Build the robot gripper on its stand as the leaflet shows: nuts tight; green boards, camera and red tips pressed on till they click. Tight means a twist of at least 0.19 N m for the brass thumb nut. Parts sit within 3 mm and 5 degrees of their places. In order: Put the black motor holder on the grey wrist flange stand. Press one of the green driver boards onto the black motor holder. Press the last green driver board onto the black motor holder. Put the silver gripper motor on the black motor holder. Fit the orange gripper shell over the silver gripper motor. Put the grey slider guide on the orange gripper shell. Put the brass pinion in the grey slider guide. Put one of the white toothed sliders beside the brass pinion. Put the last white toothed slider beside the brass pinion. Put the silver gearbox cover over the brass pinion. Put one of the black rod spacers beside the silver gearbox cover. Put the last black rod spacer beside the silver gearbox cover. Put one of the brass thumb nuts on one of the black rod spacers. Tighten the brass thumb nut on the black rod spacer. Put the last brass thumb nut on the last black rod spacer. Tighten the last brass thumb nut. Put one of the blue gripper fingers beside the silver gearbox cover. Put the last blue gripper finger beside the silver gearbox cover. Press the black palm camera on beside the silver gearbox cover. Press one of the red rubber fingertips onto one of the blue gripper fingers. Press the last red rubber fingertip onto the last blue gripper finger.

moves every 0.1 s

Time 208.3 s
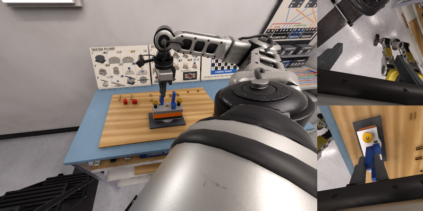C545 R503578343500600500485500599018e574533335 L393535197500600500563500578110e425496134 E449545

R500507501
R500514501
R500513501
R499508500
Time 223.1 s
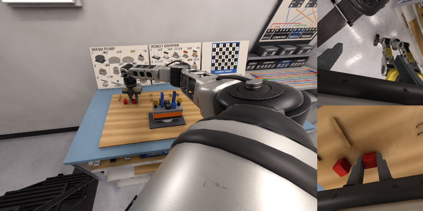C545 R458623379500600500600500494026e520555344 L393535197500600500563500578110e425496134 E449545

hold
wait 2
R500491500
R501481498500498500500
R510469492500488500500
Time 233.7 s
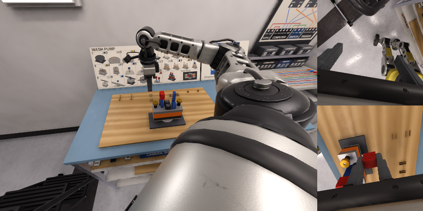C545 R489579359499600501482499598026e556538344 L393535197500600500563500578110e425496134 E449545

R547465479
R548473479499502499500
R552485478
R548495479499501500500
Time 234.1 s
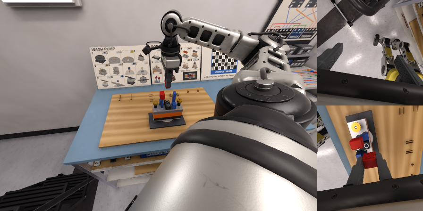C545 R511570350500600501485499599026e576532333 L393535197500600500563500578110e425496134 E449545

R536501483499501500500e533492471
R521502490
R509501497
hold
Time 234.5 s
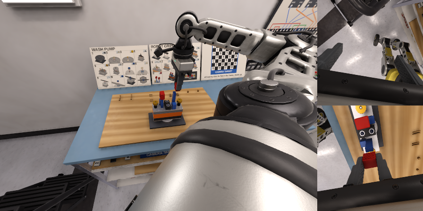C545 R519570346500600500486500599026e586529324 L393535197500600500563500578110e425496134 E449545

hold
hold
R495502499500501500500
R490504498
R492506499
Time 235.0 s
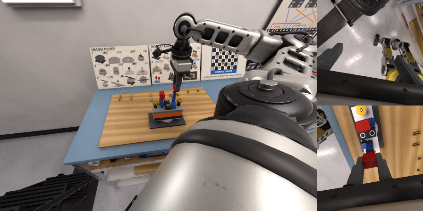C545 R517571346500600500486500599026e585530326 L393535197500600500563500578110e425496134 E449545

R497506500
R500506500
R501505500
R500506500
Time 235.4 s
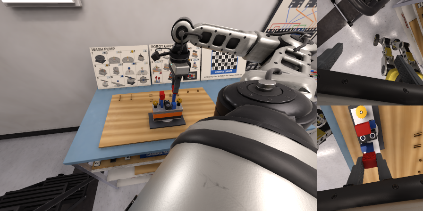C545 R516574346500600500486500599026e585530326 L393535197500600500563500578110e425496134 E449545

R500506500
R500504500
hold
hold
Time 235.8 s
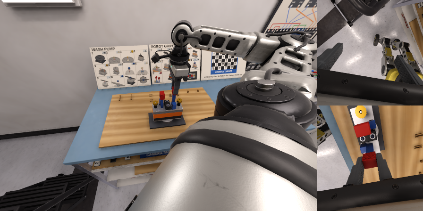C545 R516576346500600500486500599026e585529326 L393535197500600500563500578110e425496134 E449545

R500505500
R499510500
R499513500
R500514500
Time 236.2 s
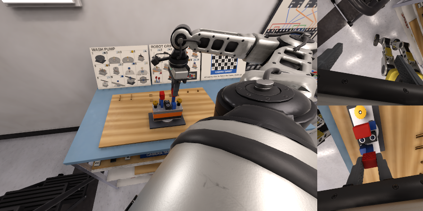C545 R516578346500600500486500599027e585529326 L393535197500600500563500578110e425496134 E449545

R500514500
R500515500
R500510500
hold
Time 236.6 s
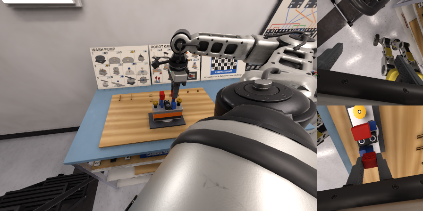C545 R516581346500600501486499599027e585529326 L393535197500600500563500578110e425496135 E449545

hold
R500505500
R500502500499500500510
R500501500499500500509
hold
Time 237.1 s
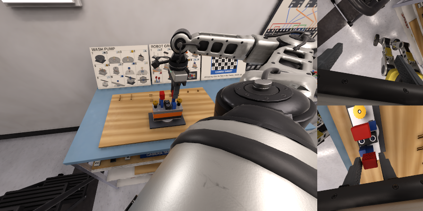C545 R516581346500600500486500599036e585529325 L393535197500600500563500578110e425496134 E449545

hold
R500498500
R500492500
R502484500500501500540
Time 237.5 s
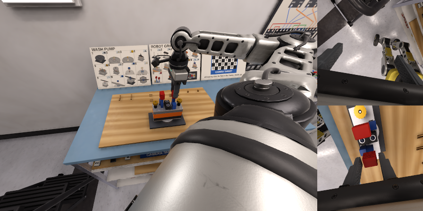C545 R516579345500600500487500599036e585529325 L393535197500600500563500578110e425496134 E449545

R517480500500507500540
R534480499500513500540
R545486499500517500539e529496462
R550492499500519500500
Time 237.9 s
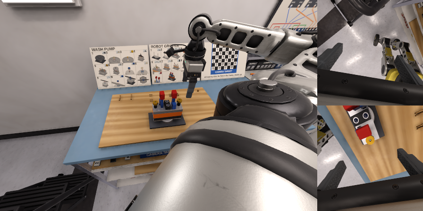C545 R534571345499600500511500599110e596527310 L393535197500600500563500578110e425496134 E449545

R552496499500520500500
R550496499500519499500
R540497499500516499500
R527498499500511499500
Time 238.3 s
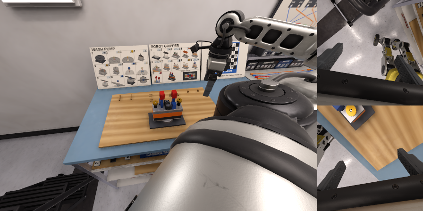C545 R551570345500600500533500594110e602525297 L393535197500600500563500578110e425496134 E449545

R513499500500505500500
R504500500
hold
hold
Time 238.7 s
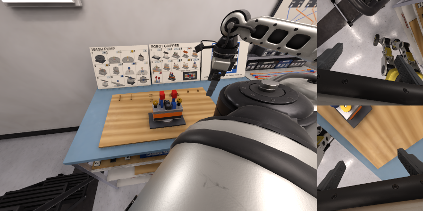C545 R553570345500600500535500594110e603524294 L393535197500600500563500578110e425496134 E449545

hold
hold
hold
hold
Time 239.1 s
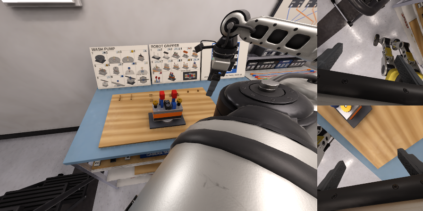C545 R553570345500600500535500594110e603524294 L393535197500600500563500578110e425496134 E449545

hold
hold
hold
hold
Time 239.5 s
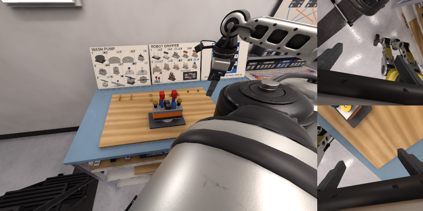C545 R553570345500600500535500594110e603524294 L393535197500600500563500578110e425496134 E449545

done
